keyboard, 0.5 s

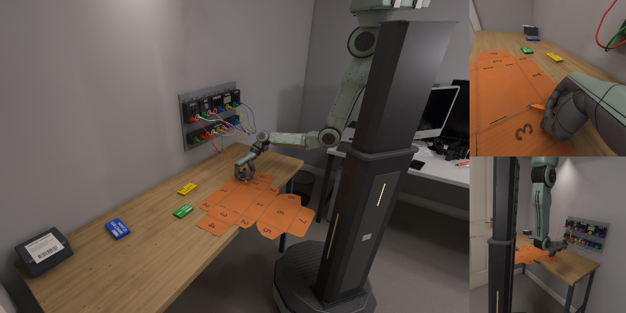R 51 690 1068, 5 90 -44, -99 0 -10, 0, tips 23 46 127, 25 63 129, 8 52 88, -13 49 78. Base. Camera 689, 0 45 89, 100 0 0

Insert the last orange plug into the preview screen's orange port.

> a1 r26 w7 thumb -1 -4 4 index -1 3 5 middle 0 0 -6 ring 0 1 -4
